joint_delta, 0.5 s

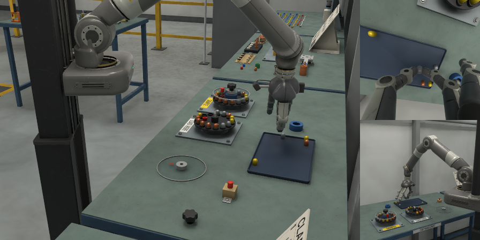R joints 0 50 -11 86 3 53 -113, 682 -64 94, 2 5 -100, 16 98 6, 9, tips 0 -17 175, 30 102 173, 0 15 177, -30 99 175. Torso joints 874. Base. Camera 316 -1314 666, 1 91 -41, 100 -2 0

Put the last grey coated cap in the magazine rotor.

R431394530698504393478491t500510496i500493503m500483493r500499501 T499
